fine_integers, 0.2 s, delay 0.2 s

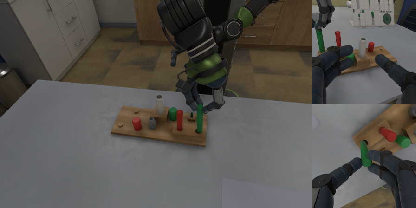R 615 115 142, 0 0 -100, -34 -94 0, 7, tips 0 -11 145, 12 14 146, -12 13 146. L 452 1 137, 97 -17 -16, -17 -98 0, 34, tips 0 26 145, 12 -25 146, -12 -25 146. Base. Camera 978 182 520, -62 -34 -71, -41 91 -8
61539,11465,14152,-30935,5456,18,683,0,-1081,14490,1152,1373,14635,-1151,1251,14640,45182,108,13728,22965,-2010,19610,3368,0,2604,14546,1151,-2474,14622,-1152,-2473,14622,0,0,0

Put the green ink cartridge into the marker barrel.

60571,7555,21877,-31091,5475,52,0,0,-367,14190,1151,774,14439,-1152,652,14444,45161,112,13728,22972,-2006,19599,3355,0,2577,14507,1151,-2508,14630,-1151,-2508,14630,7,4,1
